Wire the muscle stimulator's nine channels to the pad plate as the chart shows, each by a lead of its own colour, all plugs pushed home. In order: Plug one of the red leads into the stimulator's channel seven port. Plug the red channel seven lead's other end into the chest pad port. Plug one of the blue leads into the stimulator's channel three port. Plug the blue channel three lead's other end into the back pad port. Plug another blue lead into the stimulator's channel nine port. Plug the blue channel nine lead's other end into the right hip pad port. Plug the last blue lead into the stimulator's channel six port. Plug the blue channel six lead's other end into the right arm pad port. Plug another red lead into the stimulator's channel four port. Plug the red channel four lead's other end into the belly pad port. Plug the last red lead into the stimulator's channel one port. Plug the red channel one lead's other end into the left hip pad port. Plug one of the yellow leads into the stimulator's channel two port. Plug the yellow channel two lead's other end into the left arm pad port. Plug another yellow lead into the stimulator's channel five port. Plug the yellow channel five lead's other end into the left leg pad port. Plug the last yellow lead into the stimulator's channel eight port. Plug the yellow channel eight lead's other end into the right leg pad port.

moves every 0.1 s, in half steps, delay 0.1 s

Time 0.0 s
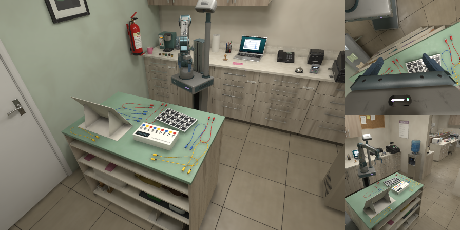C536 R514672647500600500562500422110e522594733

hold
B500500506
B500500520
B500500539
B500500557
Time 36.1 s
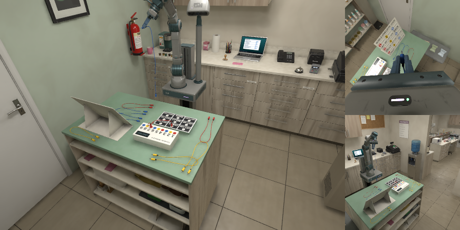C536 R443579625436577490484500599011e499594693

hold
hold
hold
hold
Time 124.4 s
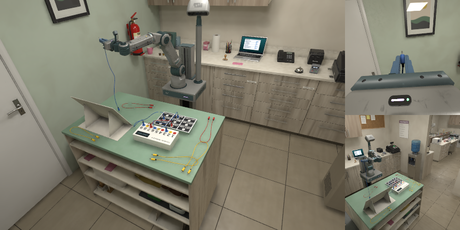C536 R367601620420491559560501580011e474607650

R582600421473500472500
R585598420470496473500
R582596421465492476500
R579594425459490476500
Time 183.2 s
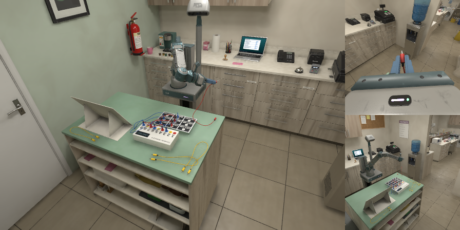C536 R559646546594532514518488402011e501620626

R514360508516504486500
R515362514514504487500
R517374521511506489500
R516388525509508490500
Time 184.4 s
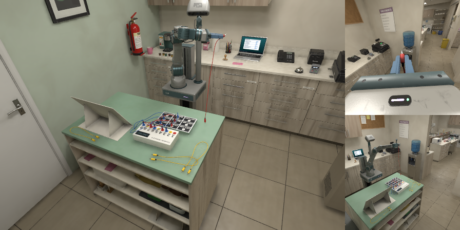C536 R570582565599511493493500400011e503602653

R508466523
hold
R501500498501500498500
hold
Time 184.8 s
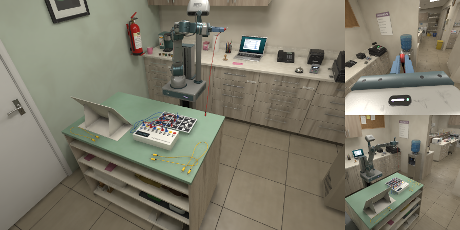C536 R571578568599509490490500401011e503600658

hold
hold
hold
hold
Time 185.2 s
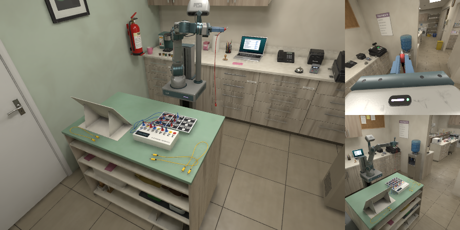C536 R571578568599508490490500401011e503600658

hold
hold
hold
hold
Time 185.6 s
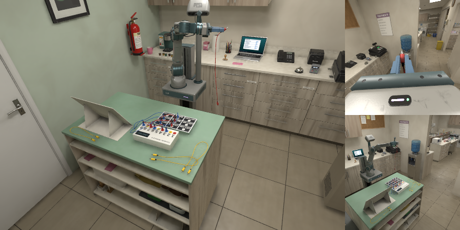C536 R571578568599508490490500401011e503600658

hold
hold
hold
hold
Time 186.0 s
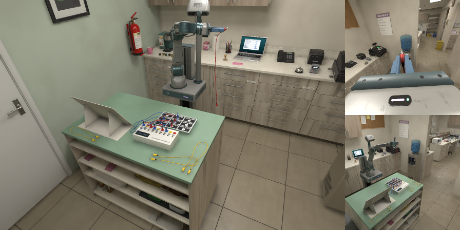C536 R571578568599508490490500401011e503600658

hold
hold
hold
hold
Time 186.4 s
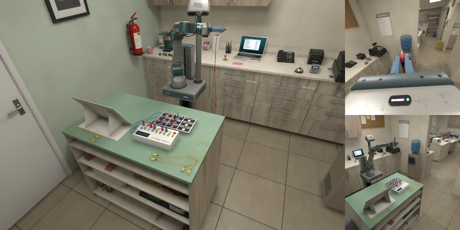C536 R571578568599508490490500401011e503600658

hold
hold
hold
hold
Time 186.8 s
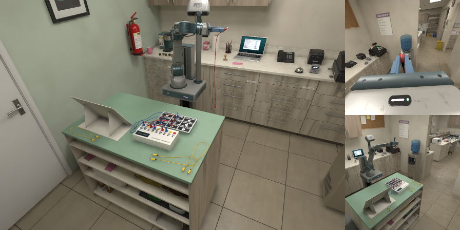C536 R571578568599508490490500401011e503600658

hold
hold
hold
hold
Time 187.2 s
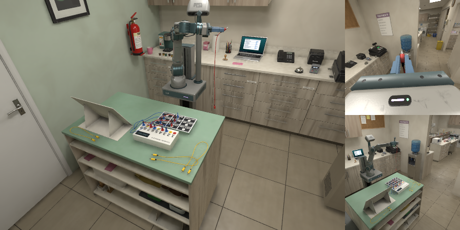C536 R571578568599508490490500401011e503600658

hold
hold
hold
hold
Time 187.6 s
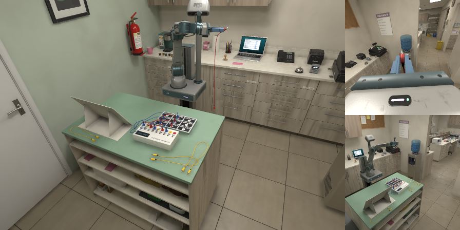C536 R571578568599508490490500401011e503600658

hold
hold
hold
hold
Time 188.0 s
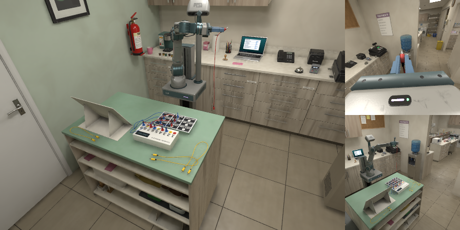C536 R571578568599508490490500401011e503600658

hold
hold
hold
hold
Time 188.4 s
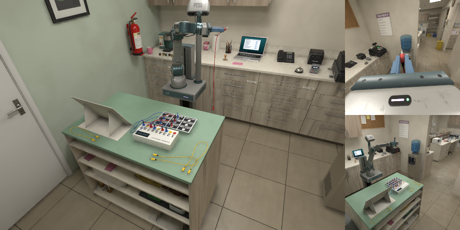C536 R571578568599508490490500401011e503600658

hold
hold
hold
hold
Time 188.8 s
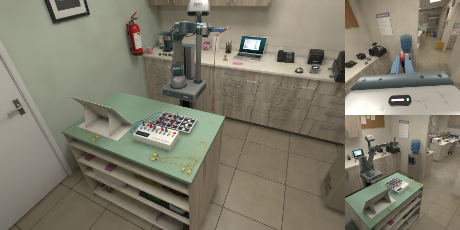C536 R571578568599508490490500401011e503600658

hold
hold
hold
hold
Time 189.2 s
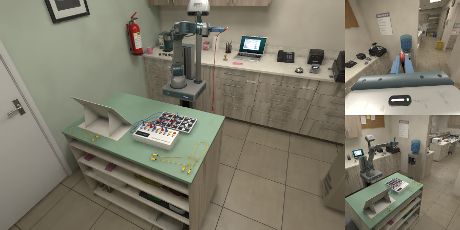C536 R571578568599508490490500401011e503600658

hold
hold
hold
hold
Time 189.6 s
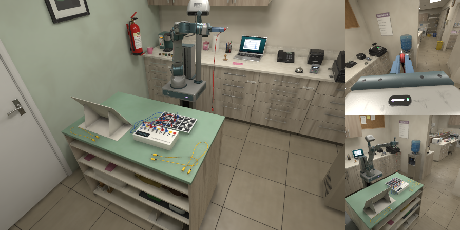C536 R571578568599508490490500401011e503600658

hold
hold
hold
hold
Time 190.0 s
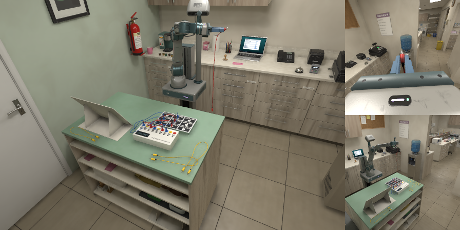C536 R571578568599508490490500401011e503600658

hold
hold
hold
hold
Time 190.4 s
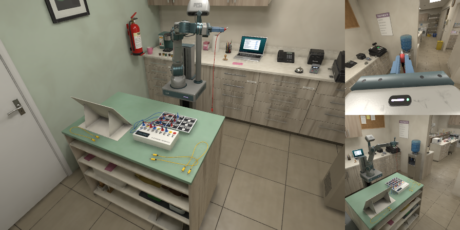C536 R571578568599508490490500401011e503600658

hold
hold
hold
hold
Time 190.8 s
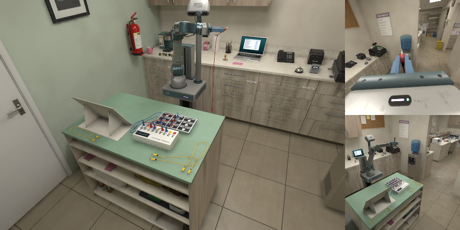C536 R571578568599508490490500401011e503600658

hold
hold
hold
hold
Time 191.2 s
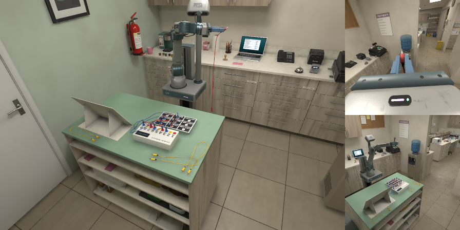C536 R571578568599508490490500401011e503600658

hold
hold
R498530499
R498564499499500502500
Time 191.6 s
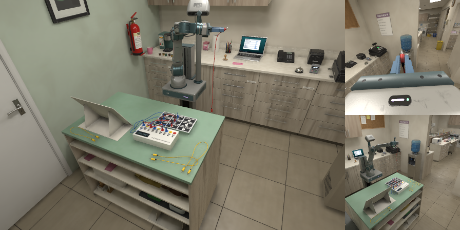C536 R571580568599508490490500401011e503600658

R491602495499500504500
R479618488499496510500
R454622472500492523500
R431616456499488535500
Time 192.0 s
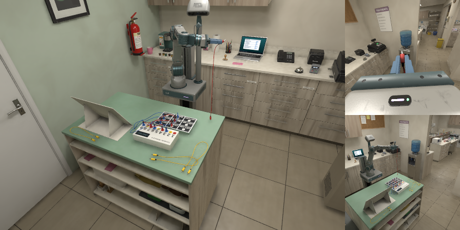C536 R567602566599515492492499400011e501600658

R417612448496488538500
R415610447491492539500
R418606450485494539500e497526451
R423600456478494542500
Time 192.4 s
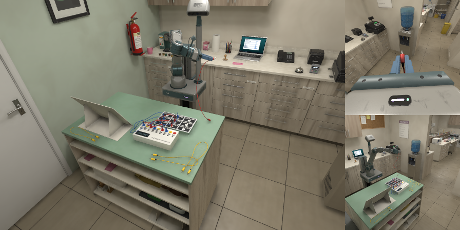C536 R550624556591540496499492400011e499605646

R434590461474490542500
R439582464469486545500
R443576465466484547500
R447574466466484547500
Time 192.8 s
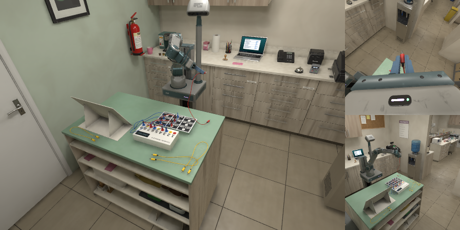C536 R537641548576565493513474404011e499609641

R448572469470482548500
R448568471472480548500
R448566471476478547500
R450564471482476549500
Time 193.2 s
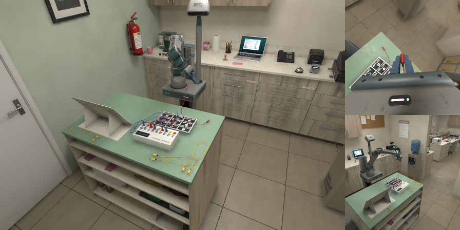C536 R527655543552584487536465414011e502611638

R450564471486472548500
R450566469490468549500
R448566469491466547500
R447566468491464545500
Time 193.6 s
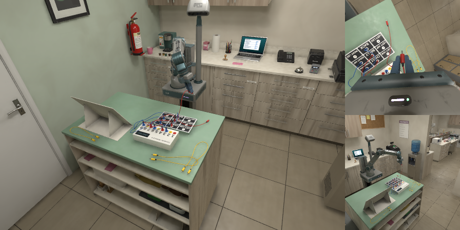C536 R516668537524596489564476427011e505616631

R442566469493462542500
R439568466491458539500
R437572464486456536500
R438574462479456531500
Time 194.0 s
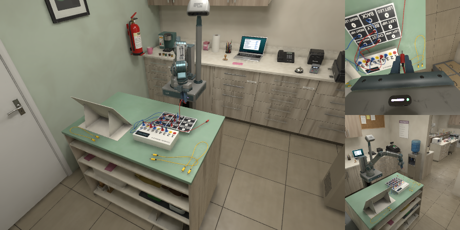C536 R504682530501599486586492450011e507620626

R441572465472458525500
R445570468467458520500
R452580472463458514500
R459590476458458509500
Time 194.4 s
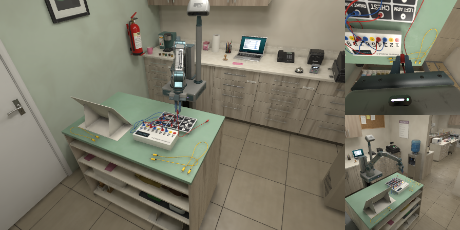C536 R493697523493594465598500478011e504618629

R470598481457460505500
R479592488458464503500
R487578494465472499500
R493560496476480497500
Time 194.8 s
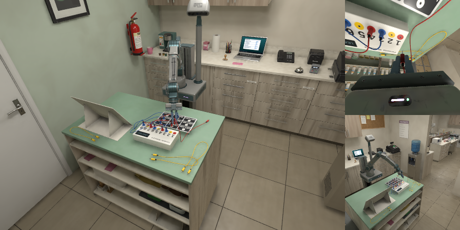C536 R489716521502581441600501503011e492619628

R496552499
R500550500494496498500
R502536501498500499500
hold
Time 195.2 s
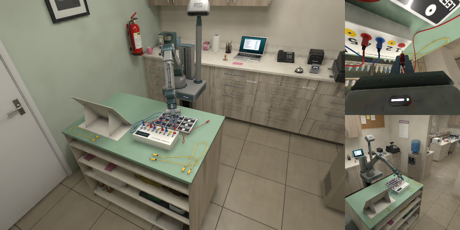C536 R488725520505577436600500508011e485623625

hold
hold
hold
hold
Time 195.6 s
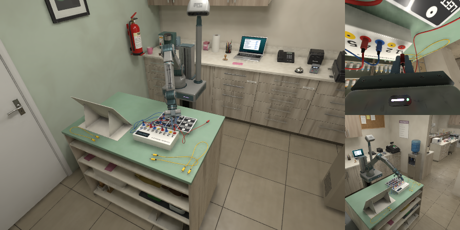C536 R488725520505577436600500508011e485623625

hold
R498508499
R498516499498500499500
R498520499
R498514499
